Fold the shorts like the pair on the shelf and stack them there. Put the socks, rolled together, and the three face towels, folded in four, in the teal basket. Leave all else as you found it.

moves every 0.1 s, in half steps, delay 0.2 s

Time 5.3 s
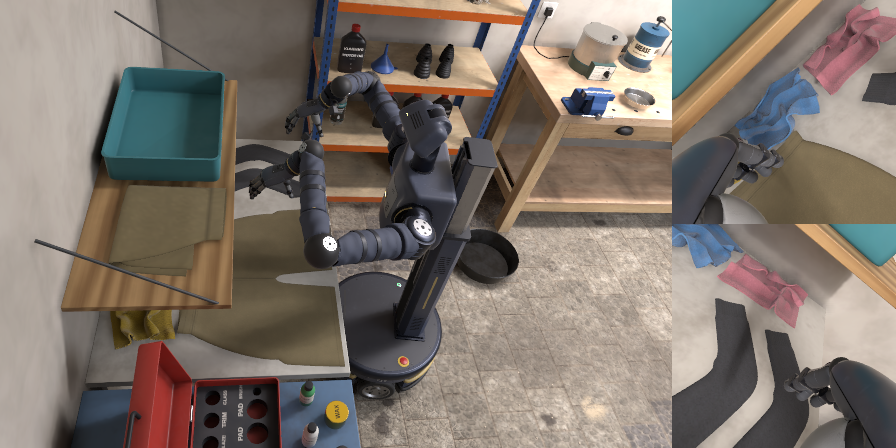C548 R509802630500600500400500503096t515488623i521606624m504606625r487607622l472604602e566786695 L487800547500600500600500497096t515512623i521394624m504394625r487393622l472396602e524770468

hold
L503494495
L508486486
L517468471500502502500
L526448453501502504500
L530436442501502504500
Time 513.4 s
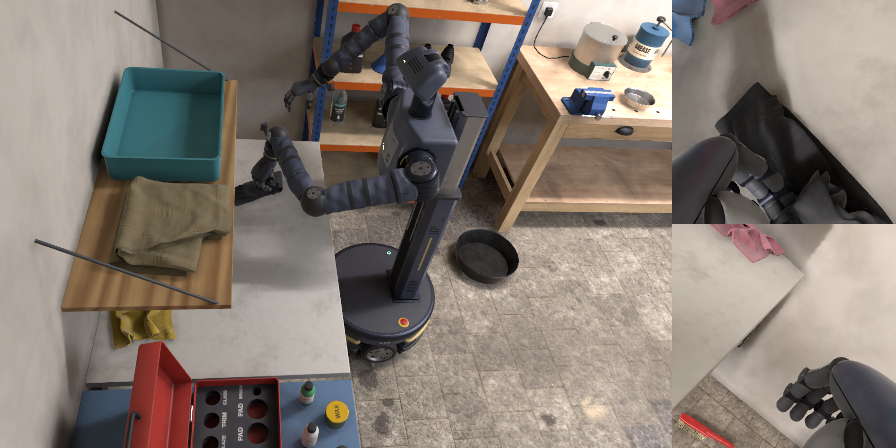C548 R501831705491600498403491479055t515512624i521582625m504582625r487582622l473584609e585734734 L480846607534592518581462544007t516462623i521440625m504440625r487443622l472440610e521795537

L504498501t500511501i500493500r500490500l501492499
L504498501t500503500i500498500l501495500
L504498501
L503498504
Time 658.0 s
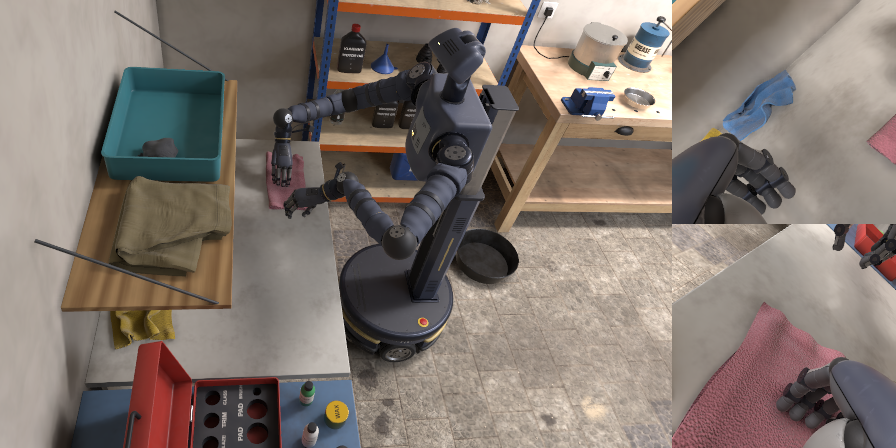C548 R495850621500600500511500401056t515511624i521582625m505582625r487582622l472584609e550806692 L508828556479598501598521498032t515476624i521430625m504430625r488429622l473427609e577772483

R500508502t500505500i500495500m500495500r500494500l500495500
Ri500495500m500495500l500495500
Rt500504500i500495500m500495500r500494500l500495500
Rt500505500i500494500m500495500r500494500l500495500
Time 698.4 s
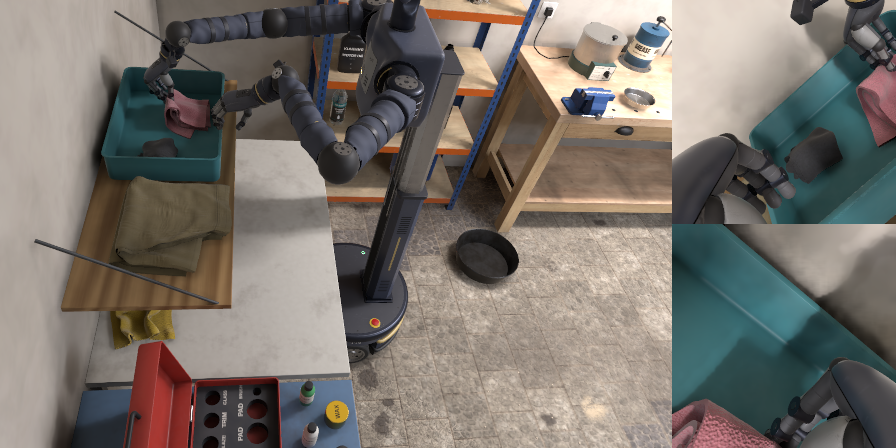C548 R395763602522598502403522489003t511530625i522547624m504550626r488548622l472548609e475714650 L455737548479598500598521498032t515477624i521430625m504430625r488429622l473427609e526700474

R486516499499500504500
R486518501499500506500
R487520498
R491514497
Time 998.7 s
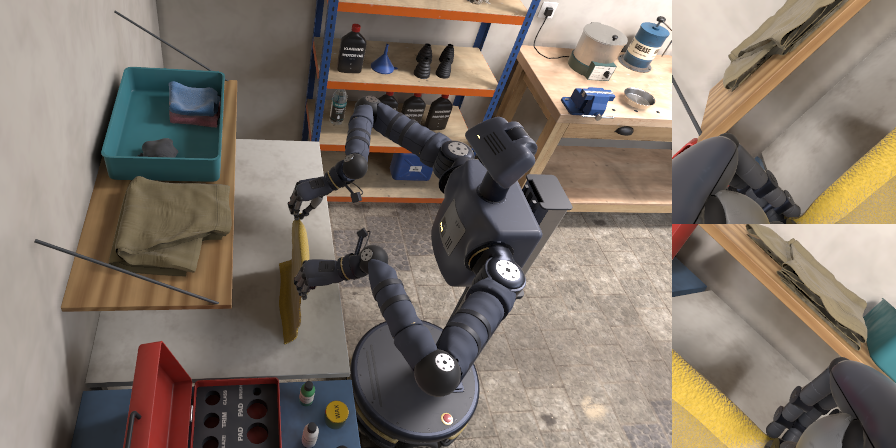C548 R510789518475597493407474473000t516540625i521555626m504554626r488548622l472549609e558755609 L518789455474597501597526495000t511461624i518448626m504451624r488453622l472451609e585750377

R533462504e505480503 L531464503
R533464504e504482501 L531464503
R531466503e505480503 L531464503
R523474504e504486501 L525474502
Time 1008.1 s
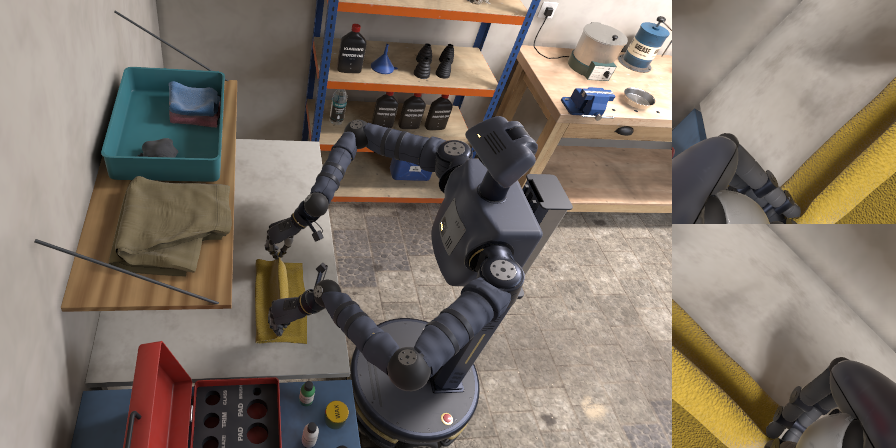C548 R499838516501600500404501472000t516540625i521555626m504553626r488548622l472549609e551773597 L506838453501600500600499494000t511461624i518448626m504451625r488453622l472451609e575768387

R527516501503500491500 L527516503498500488500
R527518503502500489500e500498500 L527518503500500490500
R523516504503500491500 L523516504501500492500
R514510501501500494500 L516510501499500494500
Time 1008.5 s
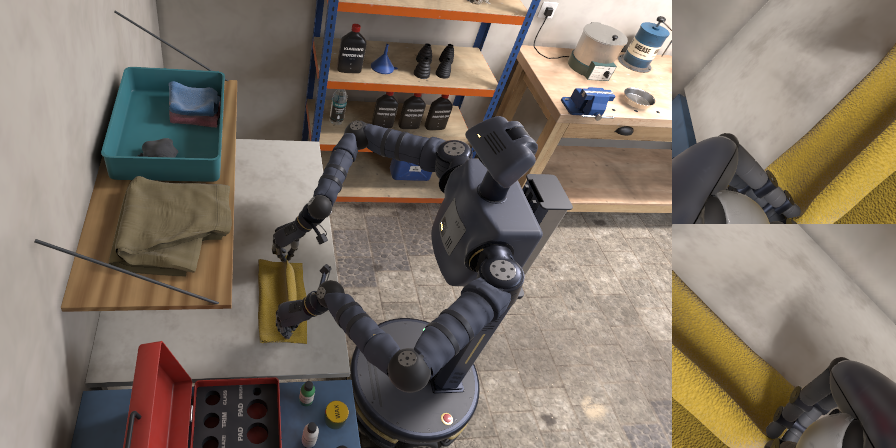C548 R504841517507600502404508472000t516540625i521555626m504553626r488548622l472549609e552774598 L511841454507600500600493494000t511461624i518448626m503451625r488453622l472451609e575769387

R508506501501500496500 L508506501499500496500
hold
hold
R500500500
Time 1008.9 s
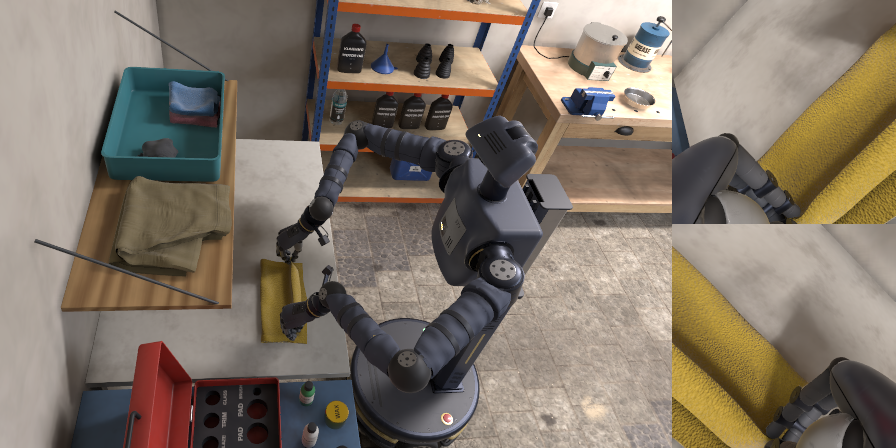C548 R506843517511599503405511472000t516540625i521555626m504553626r488548622l472549609e552774597 L513843454510599499599490495000t511461624i518448626m503451625r488453622l472451609e575769387

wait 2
R502502500500500502500 L500502498
R502508500499500504500 L502508498501500504500
R504512497499500506500 L501512496501500506500
R504514497497500507500 L501514496501502506500
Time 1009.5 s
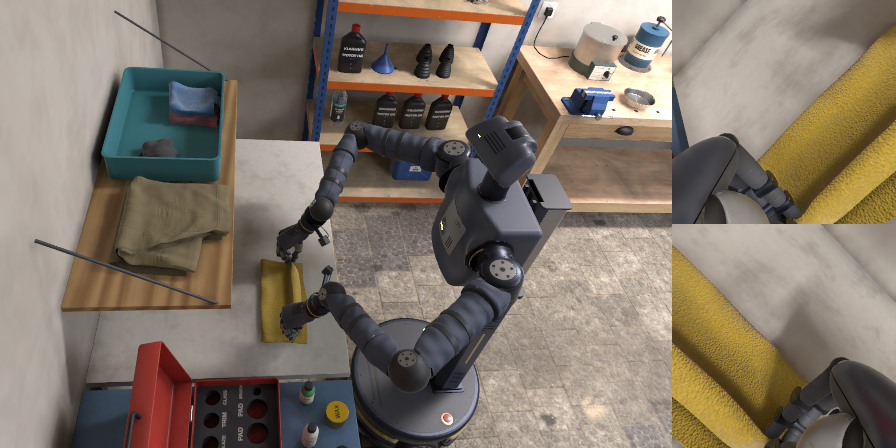C548 R506844517509600503405509472000t516540625i521555626m504553626r488548622l472549609e552774598 L513844454509600500599491495000t511461624i518448626m503451625r488453622l472451609e575770387

R504516497497500509500 L499514496499502506500
R502518502497500509500 L500516498499500508500e502506500
R500516502497500509500 L500518500501500508500
R502516502499500506500 L500514500501500508500
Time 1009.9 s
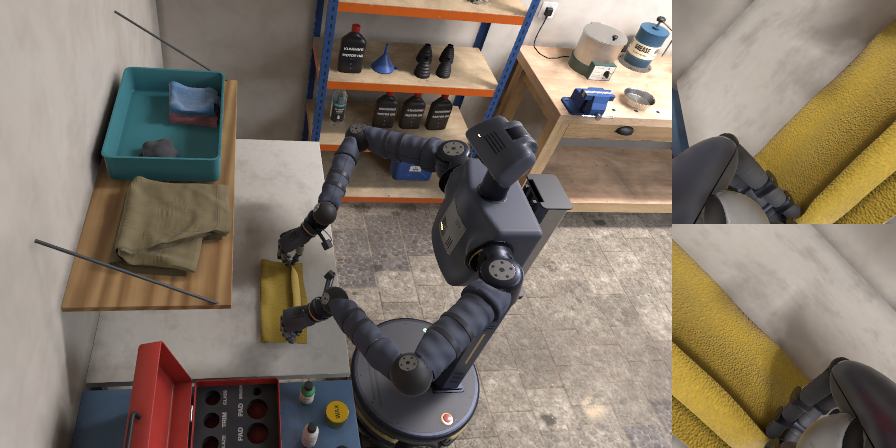C548 R506847517503600501404503471000t516540625i521555626m504553626r488548622l472549609e553777598 L513847453504600500600496494000t511461624i518448626m503451625r488453622l472451609e576772386

R502514502 L500512498
L502510498
R500506500500500500500
hold
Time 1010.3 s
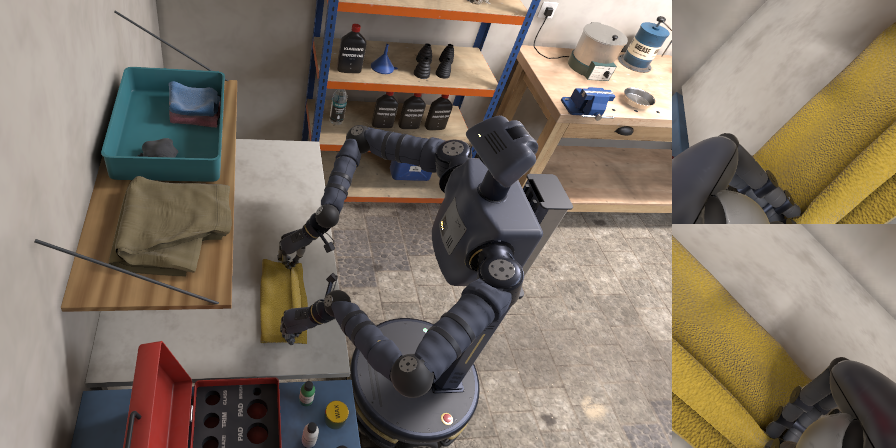C548 R507849517500600500404500471000t516540625i521555626m504553626r488548622l472549609e554779598 L513848454500600500600500494000t511461624i518448626m503451625r488453622l472451609e577773386

hold
hold
R502504502500500500500t501521491i499489495m500495497r499502500l499502500 L503508495t506480492i502514494m501502498r500498500l500498500
R504504501t500506496i500500498m500504499r499510501l498508501 L506508497t504494497i502502499m500493500r499489501l499490501
R507504503t499490499i500511500m500513500r500516500l499519501 L508508497t503510500i502487500m500484501r499480500l499480501
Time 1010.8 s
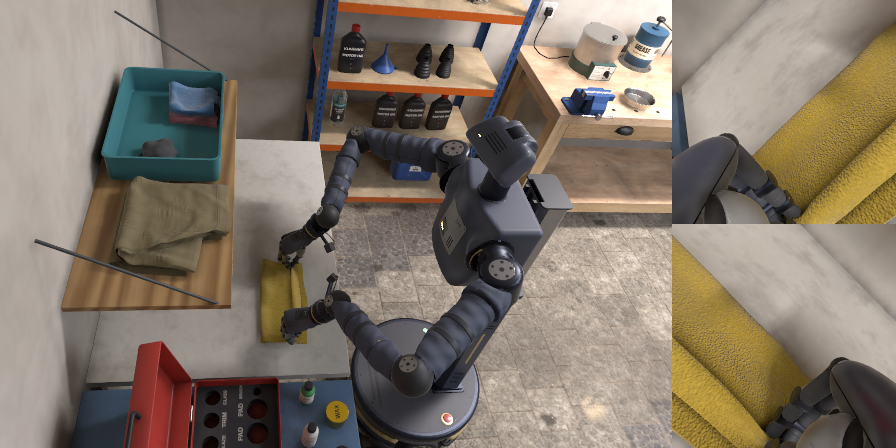C548 R507849517499600500404499471000t516540625i521555626m504553626r488548622l472549609e554779599 L513848454500600501600500494000t512461624i519448626m504450625r488453622l472451609e577773386

R507504503t499483500i500514500m501513500r500517500l501520500 L508504497t501516500i499483500m500487500r500479500l500478500
R507502503t499480500i500515500m501515500r501511499 L508502497t502519501i499480500m501483501l501485499
R506500501t500489500i500511499m500508500r500509499l501507499 L506502499t501514500i499485498m501486500
R506500501i500507499m500503500l500503500 L506500499t500504500i499491497m501487500
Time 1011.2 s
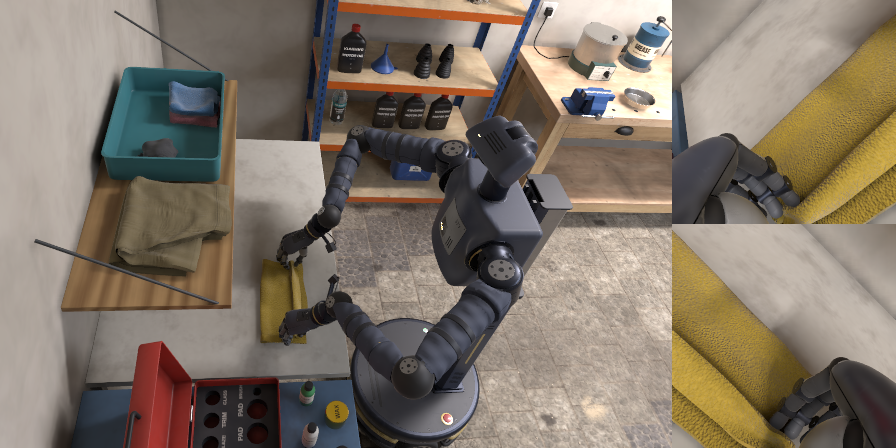C548 R508849517500600500404500471026t515526624i521568625m504567625r487566622l472570610e555779600 L515849453501600500600499494024t515474624i521432626m504436624r487431622l472429610e578774385

R506500501t500501500i500501500l500502500 L506500499l501499500
R504500501i500497500 L506500501t500498500i500499499m500495501
R504500501i500496501 L506500501500500502500i500502500
R506500501 L506500501i500504501m499499502
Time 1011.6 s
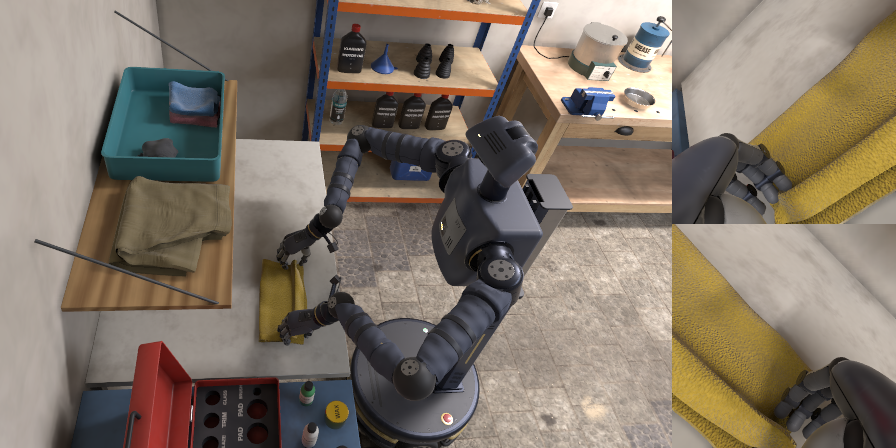C548 R509849518500600500404500471034t515523624i521573625m504570625r487571621l472573609e555780600 L516849453501600500600499494039t515478624i520423623m505425624r487429622l472427609e579774385

R507500503 L506502499500500500500i500505501m499501501
Li500505501m499502501
Lm500503501
R500500500 Li501503501m500503501
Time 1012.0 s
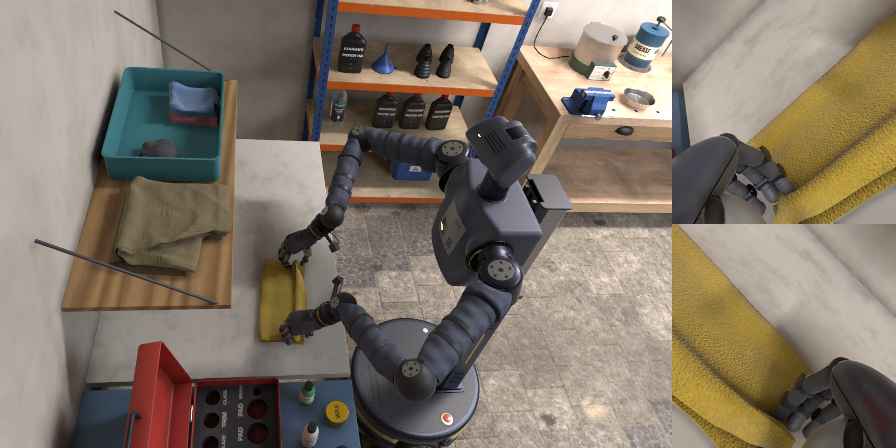C548 R510849518499600500404499471032t515523624i521571626m504570625r487571621l472573609e555780601 L517849453500600500600500494036t515477624i521427625m504425625r487429622l473427609e579774384

L500500500i501503501m500503500
Lm500503500
hold
Lm500502500
Lm500502499
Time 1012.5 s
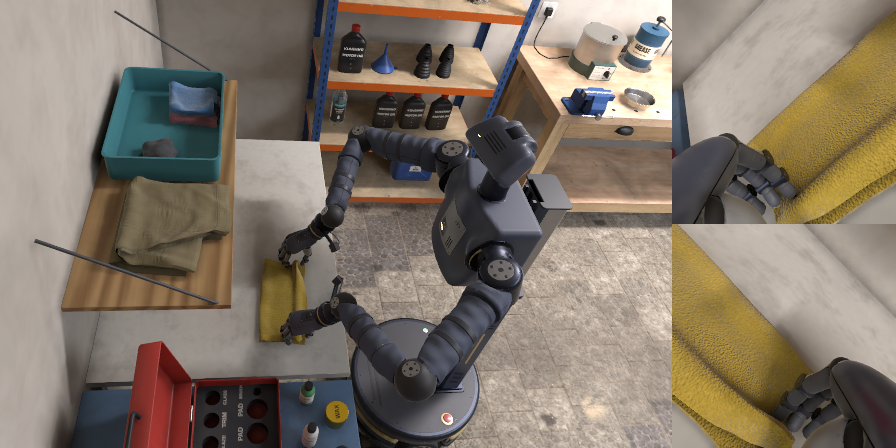C548 R510849518500600500404500471032t515523624i521570626m504570625r487571621l472573609e555780601 L517849453500600500600500494032t515477624i521431626m504429626r487429622l473427609e579774384

R500496500 L500498500
R500492500 L500492500
R500482500 L500482500i499500500m501500500
R502476500 L500476500i499499499
R502472500e496482503 L500472500m500499500
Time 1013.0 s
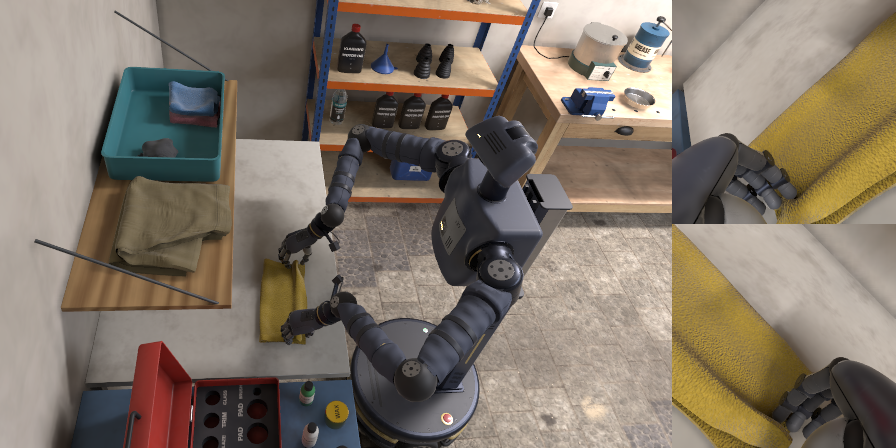C548 R510848518500600500404500471032t515523624i521570626m504570625r487571621l472573609e555779601 L517847453500600500600500494031t515477624i521431626m504431625r487429622l473427609e579773384

R500472500e496482503 L502472500i500499500
R498472498e496482503 L500472498
R500474498 L498472498
R499472496 L500472498
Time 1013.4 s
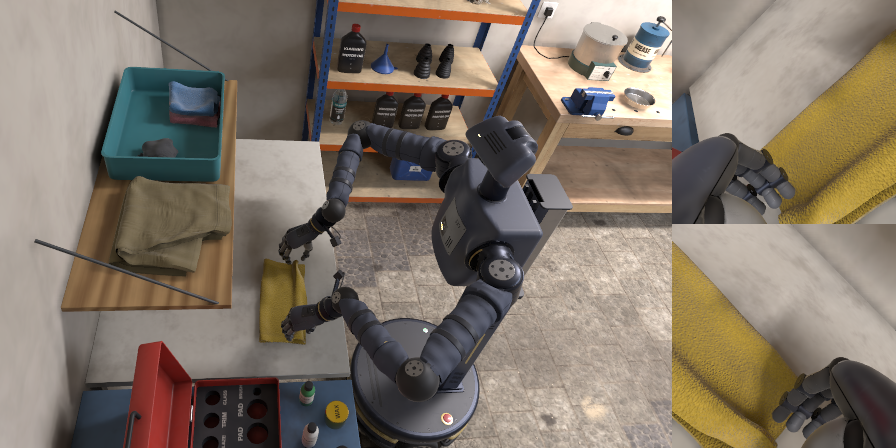C548 R510842518500600500404500471032t515523624i521570626m504570625r487571621l472573609e555775602 L517841453500600500600500494032t515477624i521430625m504430625r487429622l473427609e580770383

R499474496 L500474498
R499480496 L498480498
R498488498 L498488498
R500494498
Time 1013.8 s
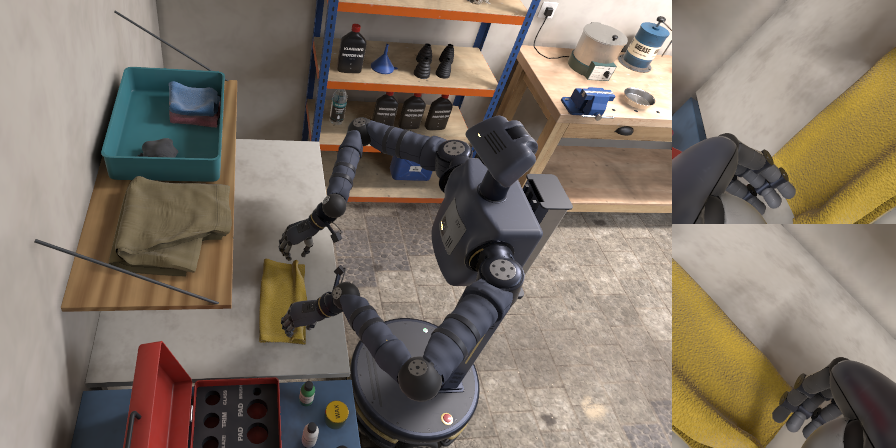C548 R510836517499600500404500471032t515523624i521570626m504570625r487571621l472573609e554773602 L517836453500600500600500494032t515477624i521430626m504430625r487429622l473427609e580768382

R500498500
L502500500
hold
Rt500495500i500505500m500505500r500505500l500504500
R500498498500496500500t500488500i500512500m500512500r500512500l501509500
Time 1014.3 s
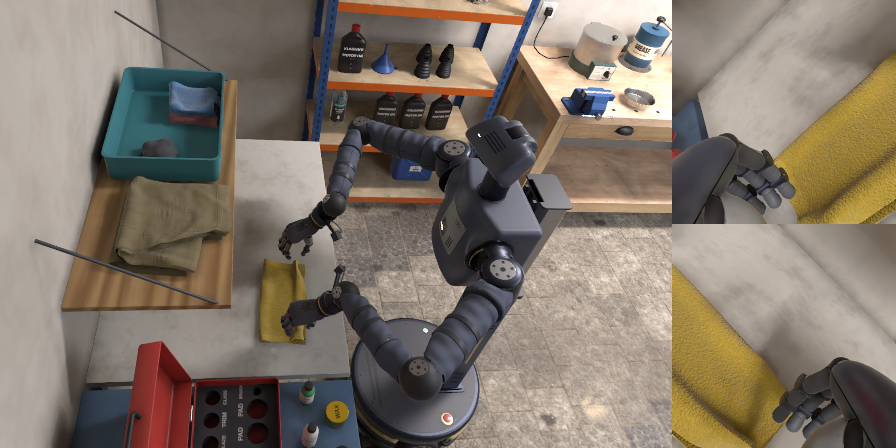C548 R510836517500600500404500471032t515523624i521570626m504570625r487571621l472573609e554773602 L517836452500600500600500494032t515477624i521430626m504430625r487429622l473427609e580768382

R497498494500490500500 L500498500
R494494487500480500500l500507500 L502496498
R493492483500472500500l500504500 L501494496
R492492479500470500500 L501492496
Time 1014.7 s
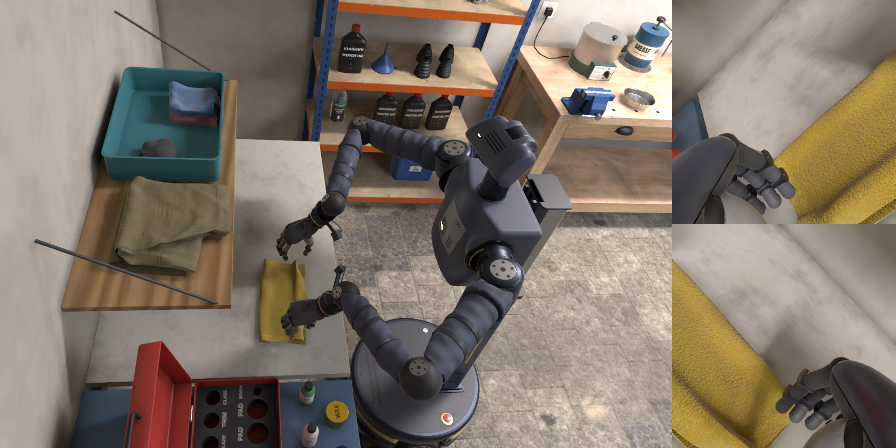C548 R509835516500600500407500464054t515513624i521582626m504582625r487582621l473582609e554772602 L517835452500600500600500494032t515477624i521430626m504430625r487429622l473427609e580767382

R492494479500470500500 L504492497
R490496477500468500500 L504492497
R492496477500468500500e490482490 L504494497e500490498
R492496477500470500500 L502494498
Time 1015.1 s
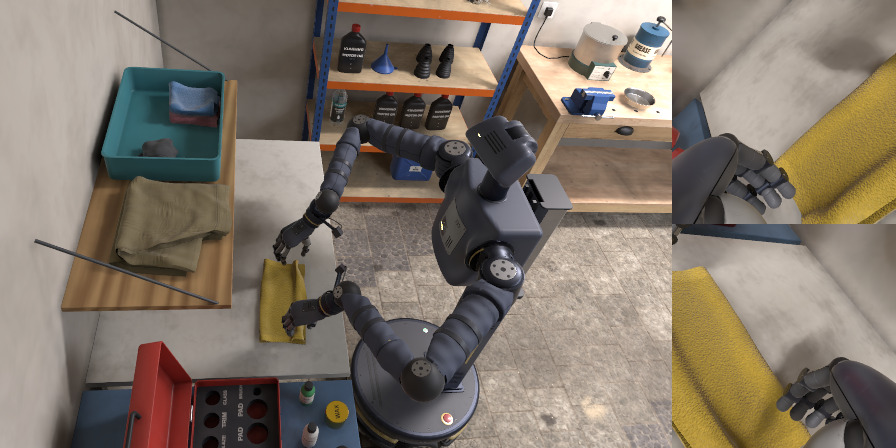C548 R507834511500600500418500443056t515512624i521582626m504582625r487583621l473585610e553770600 L517834451500600500600500494032t515477624i521430626m504430625r487429622l473427609e581767381

R492496477498470500500 L504494497
R493498475498468500500 L504492497
R496500476500468500500 L504492497
R495502474502468500500 L503494495
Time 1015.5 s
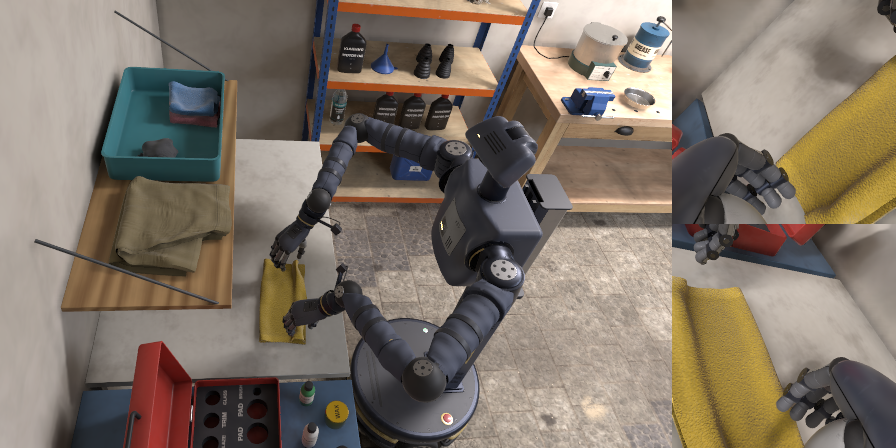C548 R506833506500600500433500426056t515512624i521582626m504582625r487583621l473585610e550767597 L518832451500600500600500494032t515477624i521430626m504430625r487429622l473427609e582765380

R495502472500468500500 L505494495
R495502470500466500500 L505492495
R494504469500466500500 L505492495
R494506467500466500500 L508492497498498502500
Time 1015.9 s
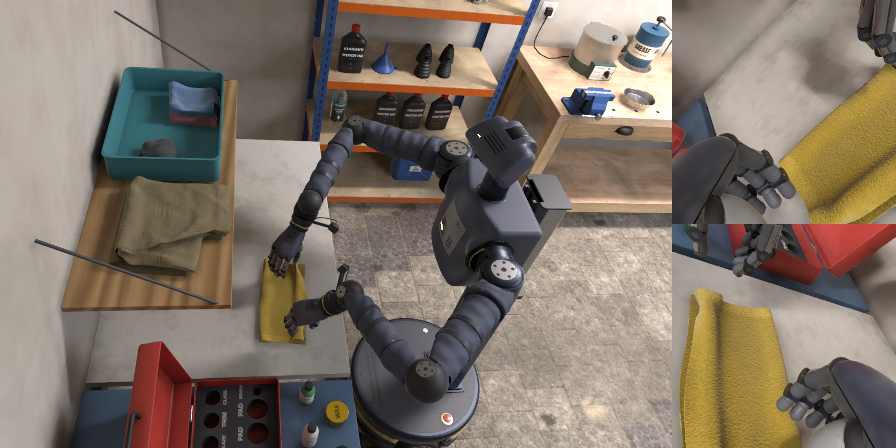C548 R505834500500600500453500412056t515512624i521582626m504582625r487583621l473585610e547766592 L519831450500600500600500494032t515477624i521430626m504430625r487429622l473427609e583764379

R496508468500466500500e485510462 L508492497
R496508468498466500500 L507492495501500504500
R497510470500466500500 L505494495
R497512470500470500500 L506496497501500504500
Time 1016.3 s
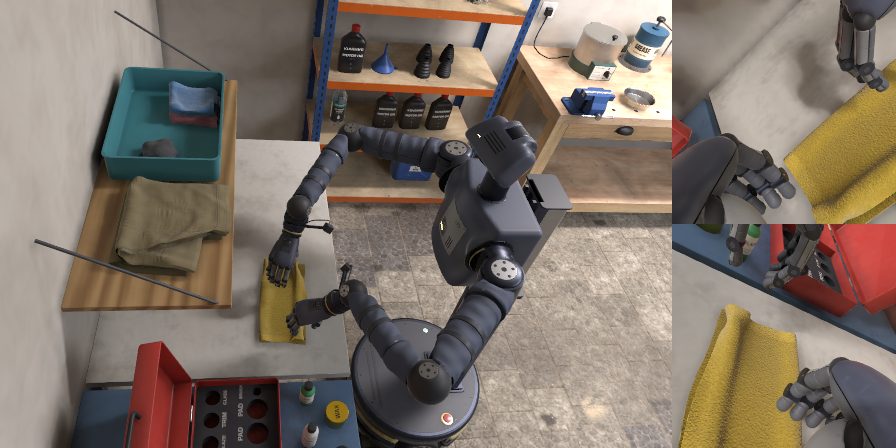C548 R504835493500600500476500403056t515512624i521582626m504582625r487583621l473585610e544769584 L520829449498600500600502495032t515477624i521430626m504430625r487429622l473427609e584764378

R497512472500472502500 L504496499
R498518476500474502500 L504498499501500504500
R496522478500478500500 L502498500501500506500
R497530484500484500500 L502500500499500506500
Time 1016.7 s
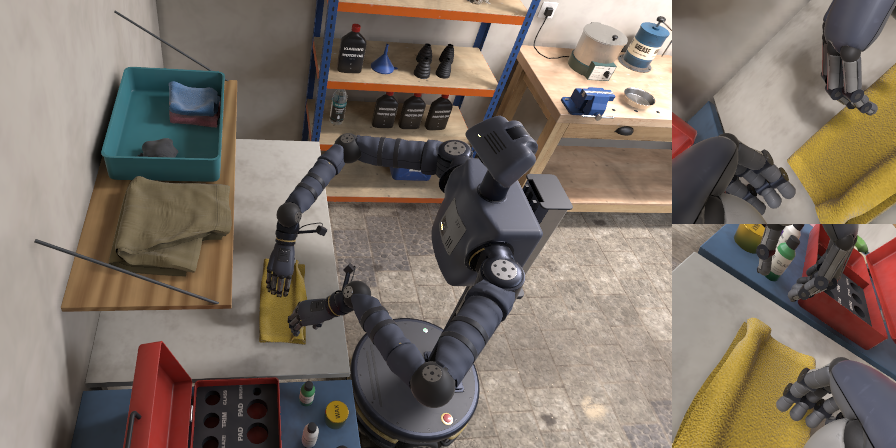C548 R503838487500600500497500400056t515512624i521582626m504582625r487583621l473585610e543774576 L521828448495600500600505495032t515477624i521430626m504430625r487429622l473427609e586764377

R498536490500490500500 L502500500499500506500
R499536496500494500500
R500528498
R502518500
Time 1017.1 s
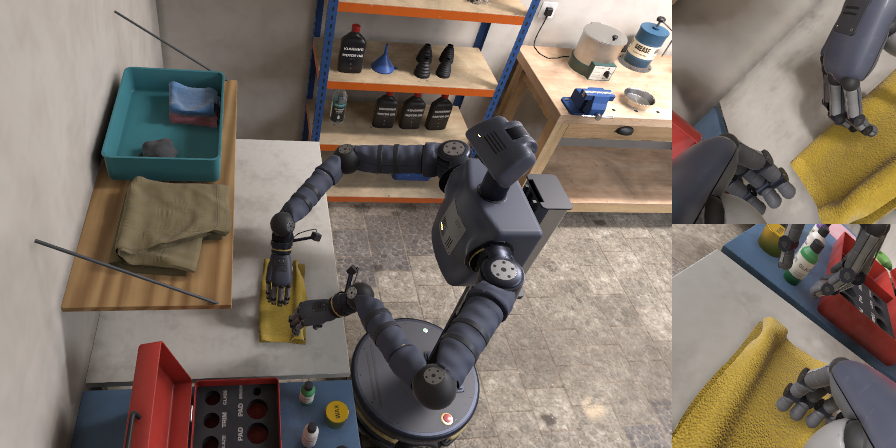C548 R502845485501600500506500400056t515512624i521582626m504582625r487583621l473585610e543779570 L521828448491600500599509495032t515477624i521430626m504430625r487429622l473427609e587765376

R500510500
hold
hold
hold
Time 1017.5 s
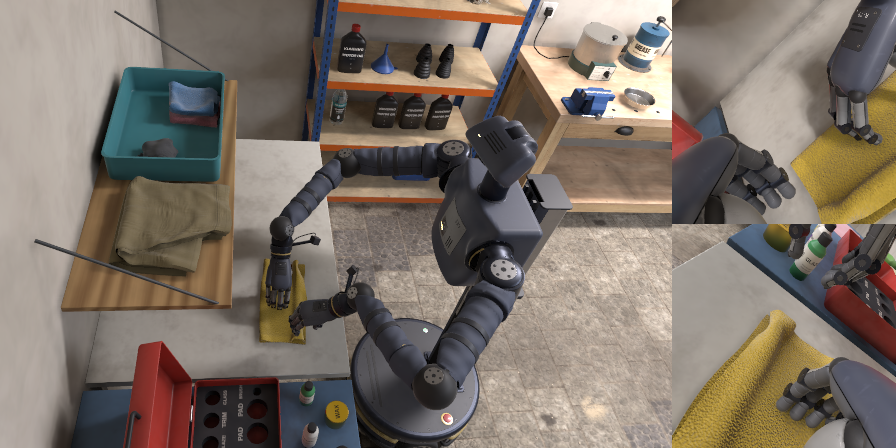C548 R502848484500600500507500400056t515512624i521582626m504582625r487583621l473585610e543781570 L521828448491600500599509495032t515477624i521430626m504430625r487429622l473427609e587765376

R500502502
hold
R500504500
R500504500
R502504500
R500502500
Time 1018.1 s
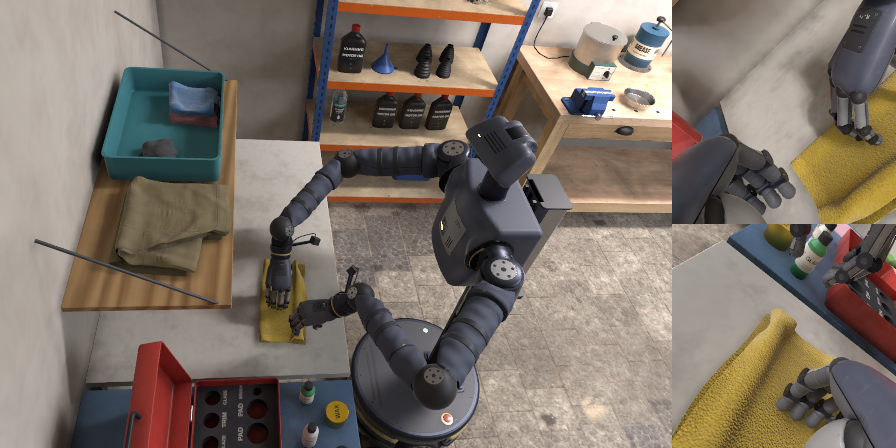C548 R502849485500600500506500400056t515512624i521582626m504582625r487583621l473585610e543781570 L521828448491600500599509495032t515477624i521430626m504430625r487429622l473427609e587765376

R500504500
R500504500
R500504500
R500504500
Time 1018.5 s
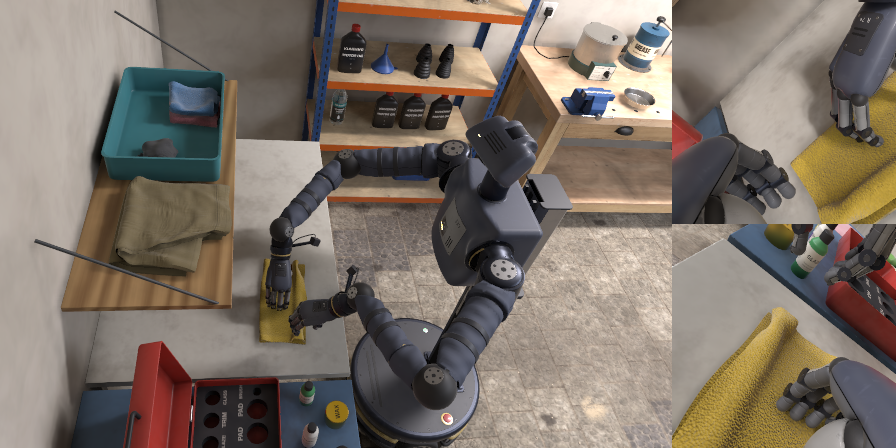C548 R503850484500600500506500400056t515512624i521582626m504582625r487583621l473585610e544782569 L521828448491600500599509495032t515477624i521430626m504430625r487429622l473427609e587765376

hold
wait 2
R500504500
R500506500t501500501
Rm500501501
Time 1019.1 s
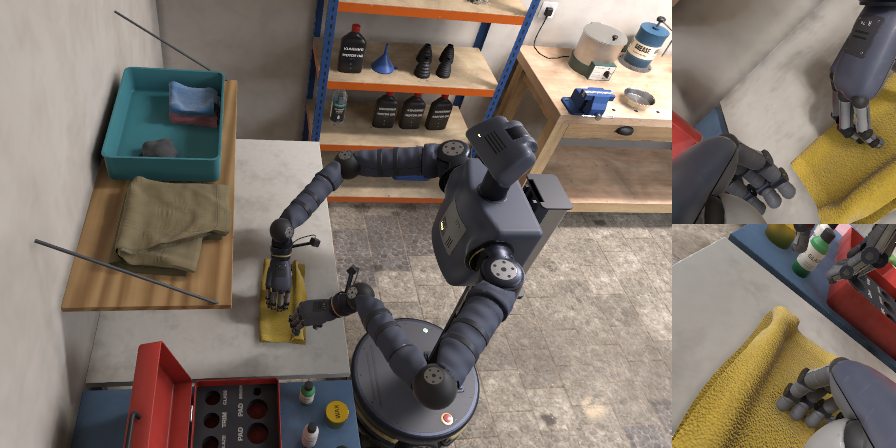C548 R503850484500600500506500400056t515511624i521582626m504582625r487583621l473585610e544782569 L521828448491600500599509495032t515477624i521430626m504430625r487429622l473427609e587765376

hold
R500506502
hold
Rm499501500
hold
Rt500499499i500501499
hold
Rt500503500i500496500m500496500r500496500l500497500
R500506500t500505500m500495500r500495500l500496500
R500508500i500495501
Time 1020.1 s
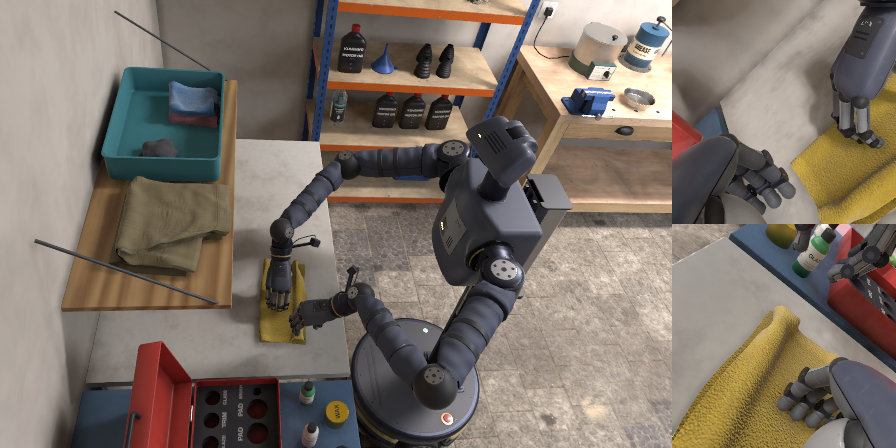C548 R503850484500600500507500400056t515511624i521582625m504582625r487583621l473585610e544782569 L521828448491600500599509495032t515477624i521430626m504430625r487429622l473427609e587765376

Rt500505500i500495500m500495500r500495500l500497500
Rt500505500i500495500m500495500r500495500l500497500 L498500500
Ri500495500m500495500l500497500
Rt500505500i500495500m500495500r500495500l500497500
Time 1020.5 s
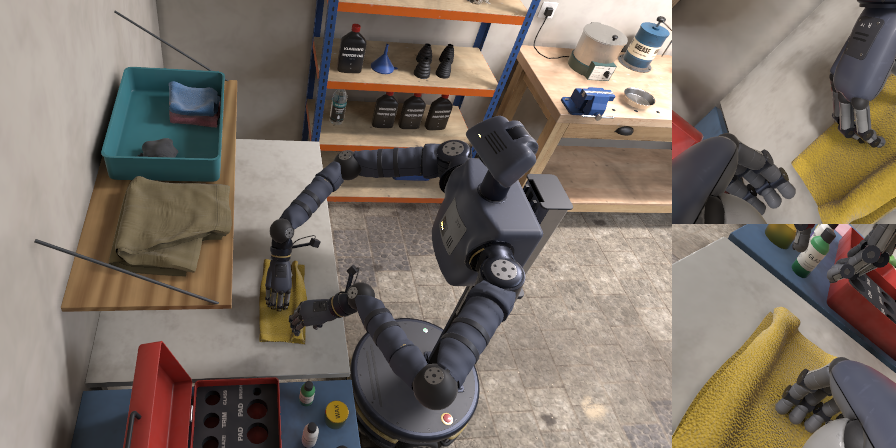C548 R502850484500600500507500400047t515515624i521577625m504576625r487575621l473579610e544783569 L521828448491600500599509495032t515477624i521430626m504430625r487429622l473427609e587765376

Ri500495500m500495500r500496500l500497500
Rt500505500i500495500m500495500r500496500l500497500
Rt500505500i500495500m500495500r500496500l500496500
Rt500506500i500494500m500495500r500496500
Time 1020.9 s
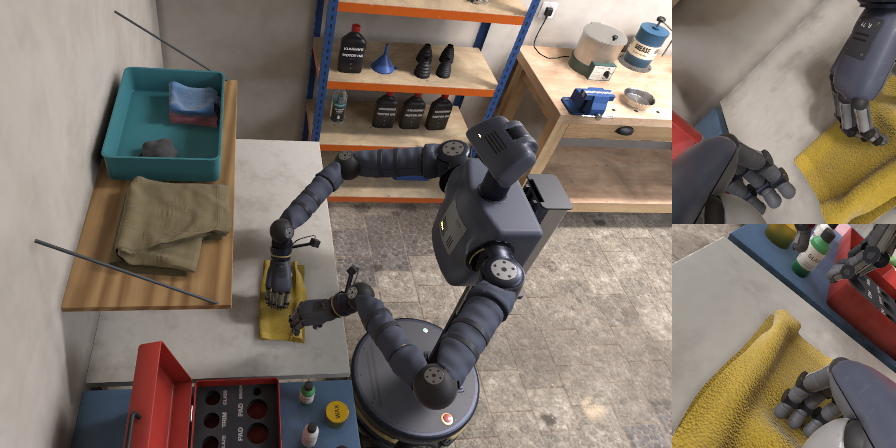C548 R502850484500600500506500400041t515517625i521573625m504572625r487571621l473576610e544783569 L521828448491600500599509495032t515477624i521430626m504430625r487429622l473427609e587765376

Rt500506500i500494500m500495500r500496500l500496500
Rt500507500i500494500m500495500r500496500l500496500
Rt500507500i500494500m500495500r500496500l500496500
Rt501507499i500493499m500495500r500496500l500495500
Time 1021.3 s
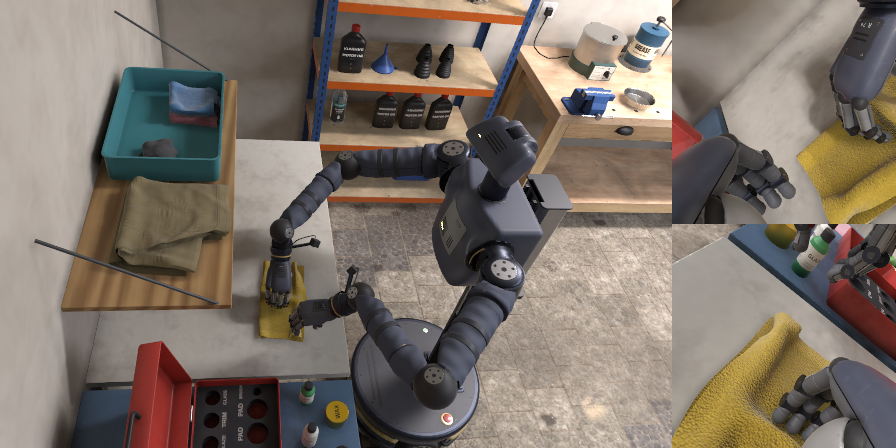C548 R502850484500600500506500400033t515520625i521568626m504567625r487566621l473572610e544783569 L521828448491600500599509495032t515477624i521430626m504430625r487429622l473427609e587765376

R500508502500500500500t501508499i500493499m500495500r500496500l500495500
Rt501508499i500494499m500495500r500496500l500494500
Rt500506500i500495500m500495500r500496500l500494500
Rt500506500i500495500m500495500r500496500l500494500
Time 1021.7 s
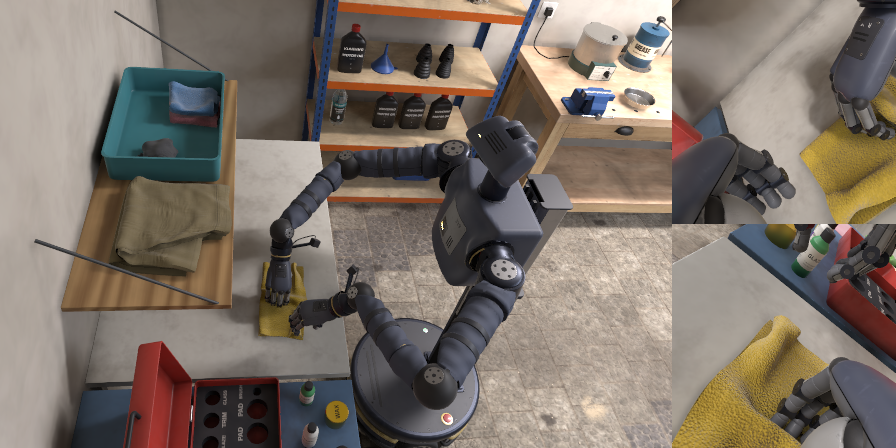C548 R502850484500600500506500400021t515526625i521561625m504561625r487561621l472566610e544783569 L521828448491600500599509495032t515477624i521430626m504430625r487429622l473427609e587765376

Rt500501500i500495500m500495500r500496500l500494500
Ri500494500m500495500r500495500l500494500
R501508504i500493499m500494499r500495500l500494500
Ri500492499m500494499r500495500l500494500
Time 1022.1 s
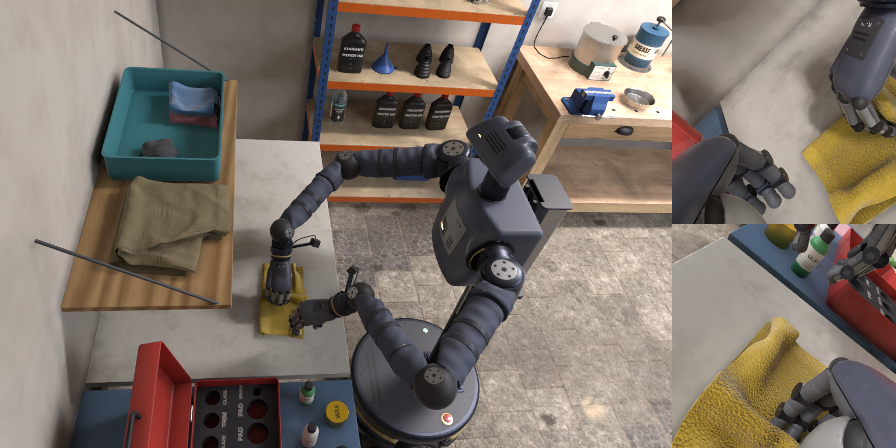C548 R502850484500600499506499400016t515527625i521558626m504557626r487556621l472558610e544783569 L521828448491600500599509495032t515477624i521430626m504430625r487429622l473427609e587765376

Ri500492498m500494499r500495500l500494499
Ri500496499m500494500r500495500
Ri500499499r500496500l501497500
Rt501513497i500494498m501498498
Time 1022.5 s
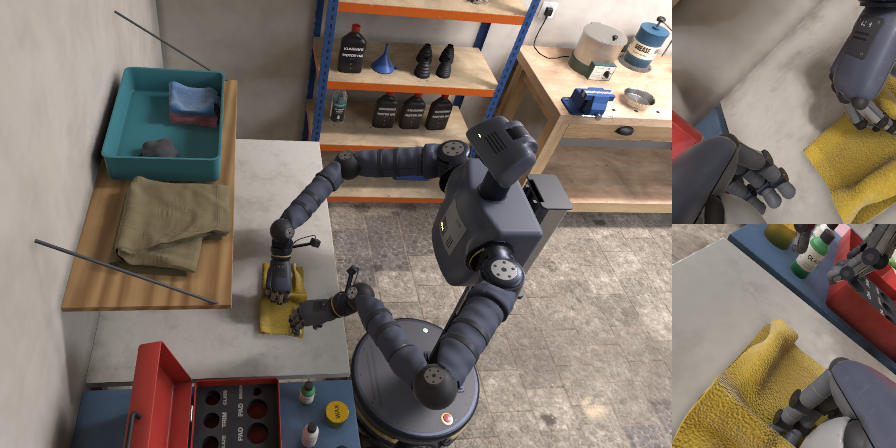C548 R503850484500600499506499400012t515525625i521552626m504552626r487550622l472551609e544783569 L521828448491600500599509495032t515477624i521430626m504430625r487429622l473427609e587765376

Rt501522494i499489496m501496497
Rt502528491i499485494m501494496
Rt502526492
hold
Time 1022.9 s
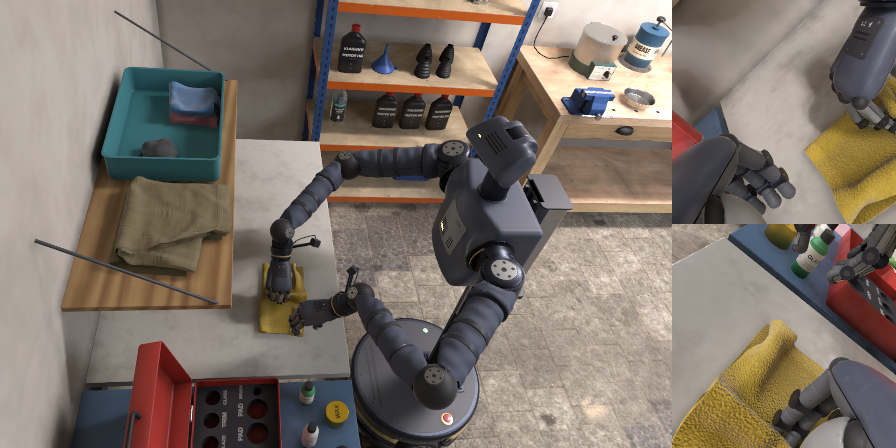C548 R503850484500600499507499400009t515528625i521551626m504551625r487548622l473549610e544782569 L521828448491600500599509495032t515477624i521430626m504430625r487429622l473427609e587765376

Rt502525492i497487495
hold
Rt502526492m500493497
Ri497486494m501492497
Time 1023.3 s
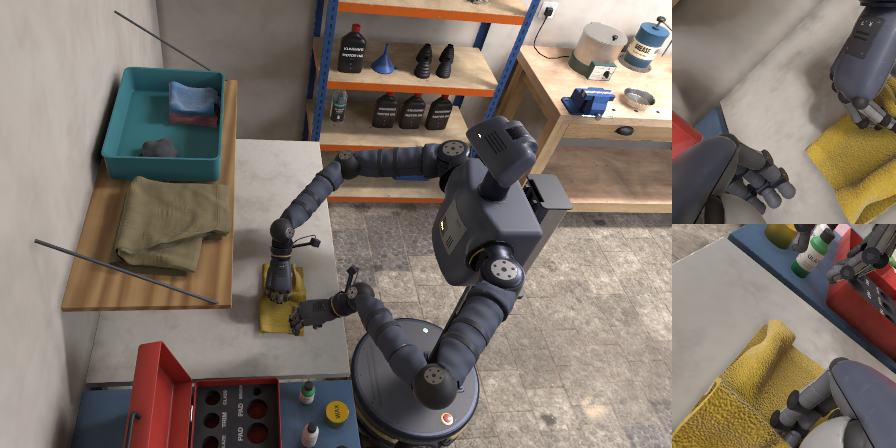C548 R503850484500600499506499400007t515529625i522550626m504551625r487548622l473549610e544782569 L521828448491600500599509495032t515477624i521430626m504430625r487429622l473427609e587765376

Rt502527491
Ri499485494m501491496
hold
hold
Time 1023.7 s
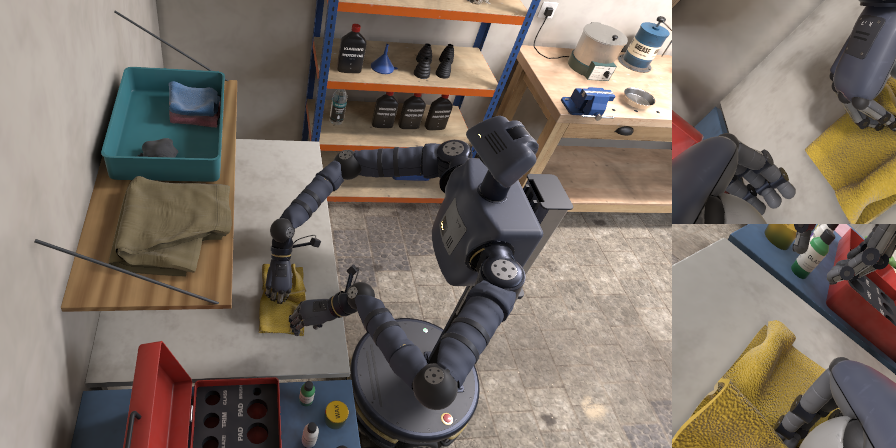C548 R503850484500600499506499400007t514529625i517550625m505550626r487548622l473549610e544782569 L521828448491600500599509495032t515477624i521430626m504430625r487429622l473427609e587765376

Rt502528491
R500508502
hold
hold
Rm501491496
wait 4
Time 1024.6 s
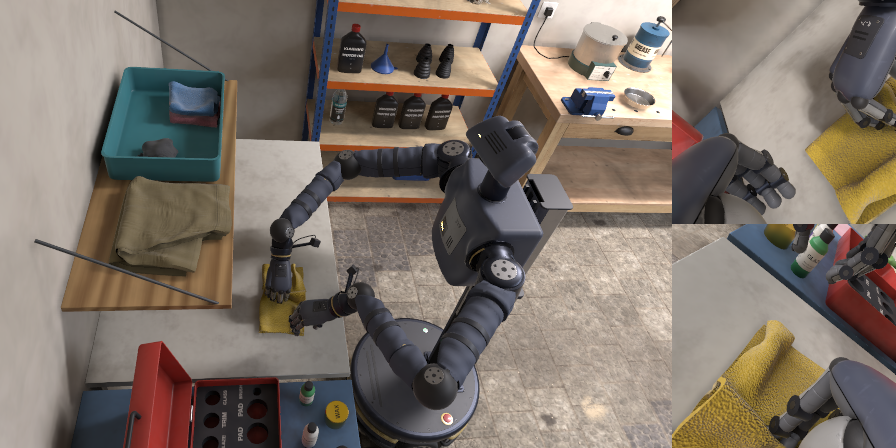C548 R502850484500600500506500400006t516528625i524548625m505550626r487548622l473549610e544782569 L521828448491600500599509495032t515477624i521430626m504430625r487429622l473427609e587765376

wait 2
R501506504
R501500504
R500490502 L498498500
R500480502t501529490 L500494500
R502470500 L500492500
R502466500 L500490500500502500500
R500466500 L500490500
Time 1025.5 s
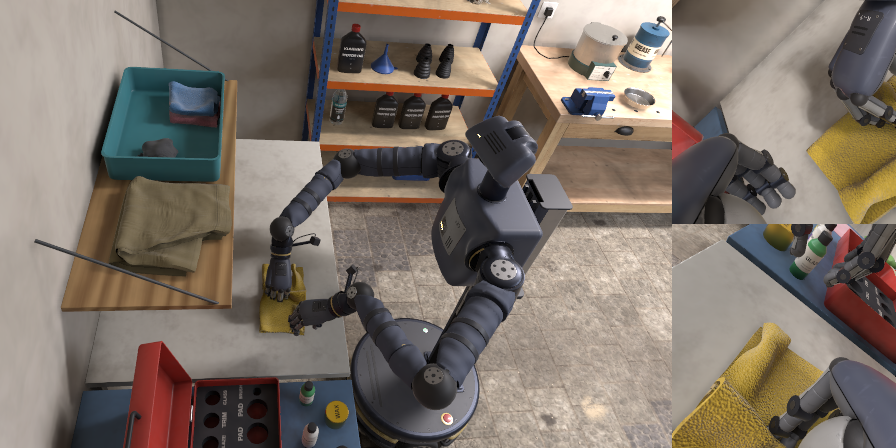C548 R502847485500600500506500400006t516528625i524548625m505550626r487548622l473549610e543780571 L521828448491600500599509495032t515477624i521430626m504430625r487429622l473427609e587764376

R500466500 L500490500
R500466500 L500490500
R502464500 L500488500
R502462500 L500488498
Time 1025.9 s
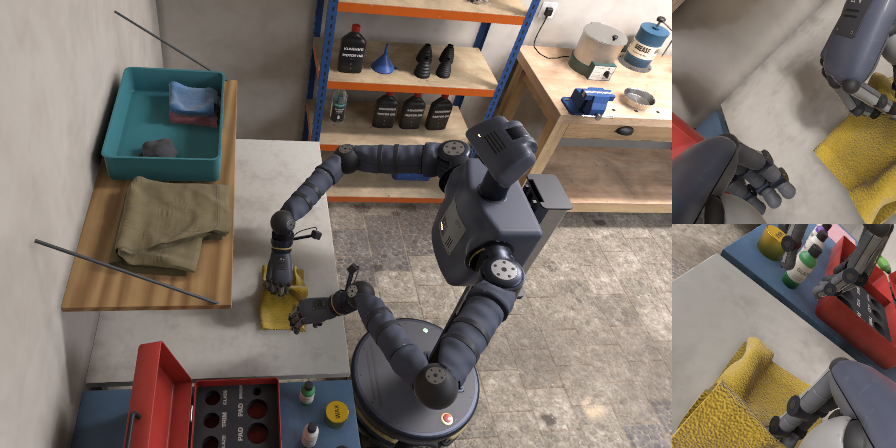C548 R502840485500600500506500400006t516528625i524548625m505550626r487548622l473549610e543777572 L521825448491600500599509494032t515477624i521430626m504430625r487429622l473427609e587763376

R500462502e492474501 L500486498
R500462500 L500484500
R500460500 L502482500
R502460502502498498500 L502482500
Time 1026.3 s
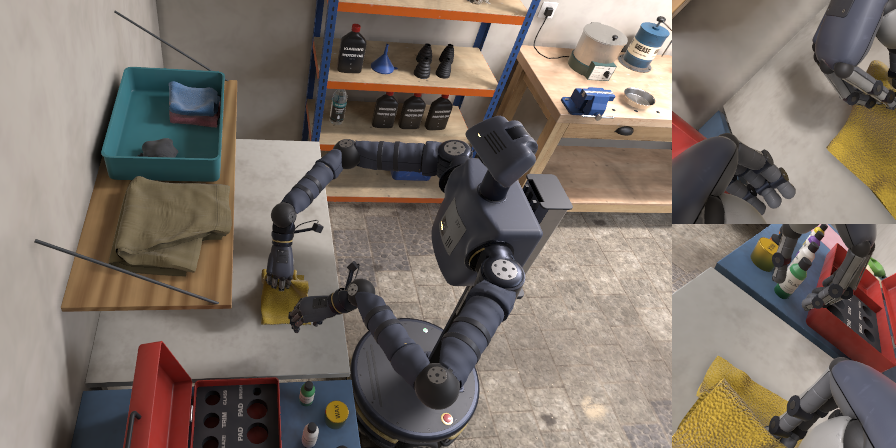C548 R503832485500600500506500400006t516528625i524548625m505550626r487548622l473549610e542772573 L521823448491600500599509494032t515477624i521430626m504430625r487429622l473427609e587762376

R502456502 L502480498
R502456500 L500478498
R502456502 L500476498
R502454502500498500500 L500474500e502484498
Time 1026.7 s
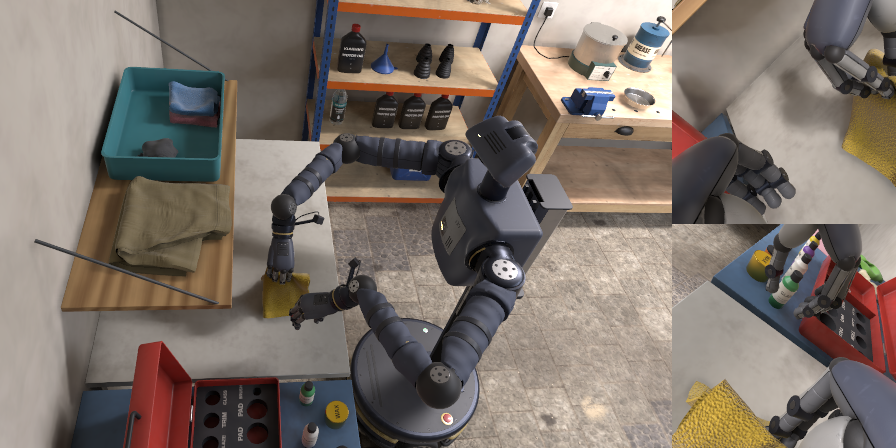C548 R503823485501600501507500400006t516528625i524548625m505550626r487548622l473549610e541768574 L521819448491600500599509494032t515477624i521430626m504430625r487429622l473427609e588760375

R503452504e498486502 L500474500e502480498
R502452502e499474504 L500476500
R503454504500498500500e499466506 L502476500
R502448502 L500472500
